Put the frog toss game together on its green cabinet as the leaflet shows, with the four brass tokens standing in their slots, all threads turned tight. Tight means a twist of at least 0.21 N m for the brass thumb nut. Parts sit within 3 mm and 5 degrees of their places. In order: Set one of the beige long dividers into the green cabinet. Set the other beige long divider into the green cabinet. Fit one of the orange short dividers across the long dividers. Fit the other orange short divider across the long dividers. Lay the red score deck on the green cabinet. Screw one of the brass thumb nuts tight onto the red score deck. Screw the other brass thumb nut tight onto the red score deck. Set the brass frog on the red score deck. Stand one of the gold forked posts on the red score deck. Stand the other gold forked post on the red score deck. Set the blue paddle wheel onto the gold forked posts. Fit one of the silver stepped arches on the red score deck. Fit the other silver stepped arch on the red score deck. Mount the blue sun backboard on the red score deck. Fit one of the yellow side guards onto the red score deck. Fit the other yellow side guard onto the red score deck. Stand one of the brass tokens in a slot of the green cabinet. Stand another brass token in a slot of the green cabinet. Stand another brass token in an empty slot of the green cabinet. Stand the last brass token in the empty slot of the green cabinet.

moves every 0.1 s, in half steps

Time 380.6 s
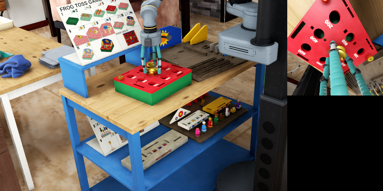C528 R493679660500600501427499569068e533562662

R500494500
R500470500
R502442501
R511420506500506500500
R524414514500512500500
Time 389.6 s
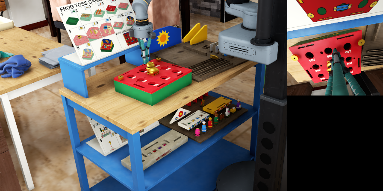C528 R484676679501600500524500597002e530566674

R531460519496498492500
R555466536493498489500
R578486549490498487500
R588500557490496484500
R591508559490496484500
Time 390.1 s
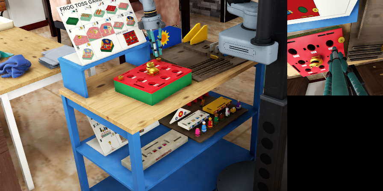C528 R502670691512599493521505598021e537560682

R590510557490496484500
R590508557489496481500
R589508558489496481500
R589510558489496481500
R590510557488496483500
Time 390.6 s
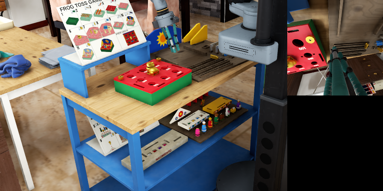C528 R526672706527595483519512597021e544562697

R589508558488496483500
R589508558489496481500
R588508557491496483500
R588508557490496484500
R590510557490496484500
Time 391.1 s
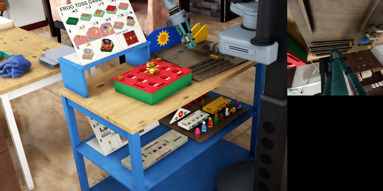C528 R550674722541587474518520596021e551568711

R589514558490496484500
R585522554490496484500
R571538546491496485500
R554552535493496489500
R528554520496498492500
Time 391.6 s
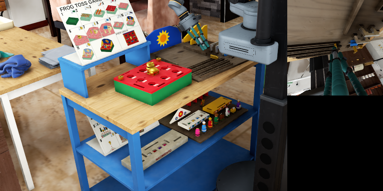C528 R569684733551579467519528594021e558583723

R509546507
R500528500501498498500
hold
hold
R499500502
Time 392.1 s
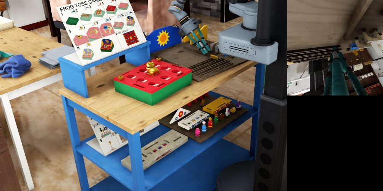C528 R570688734553578467518527594021e557589724

hold
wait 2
R504508498
R508518496
R516526492
R522532489
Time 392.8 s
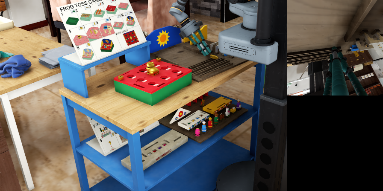C528 R572692733553578467518527594021e557591725

R519524489
R509512495500500500500
R501504498
R501504498500500500479
hold
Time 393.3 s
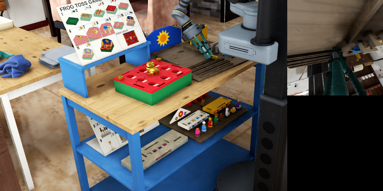C528 R574695732553578468518527595020e558592725

R501502498498500499500
hold
hold
hold
hold
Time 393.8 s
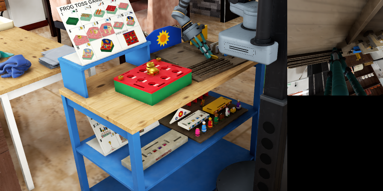C528 R574695731553578467518528594013e558593725

hold
hold
hold
hold
hold
